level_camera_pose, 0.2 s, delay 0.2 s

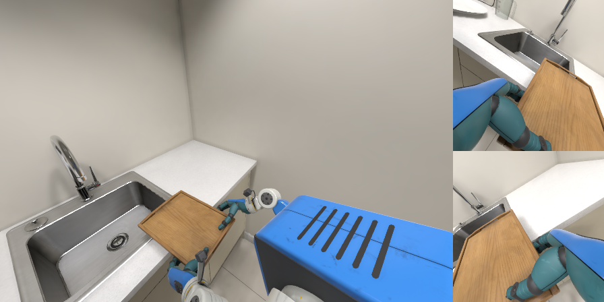R -32 538 412, -73 47 -49, -36 35 87, 75, tips 18 3 126, 20 95 126, 4 92 125. L -114 539 283, 13 47 87, 93 -35 5, 83, tips 16 3 124, 20 -96 125, 4 -93 125. Base. Head -46 29. Camera 1494, 0 48 88, 100 0 0
R492634353427547451464535587075t500500500i500500500m500500500 L472635321513547587593465505083t500500500i500500500m500500500 B500500500 E500500

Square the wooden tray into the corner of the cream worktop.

R491634352427547451464534587079t498497499i501499501m500502500 L472634321514547587594465504081t499500500i502503500 B516451496
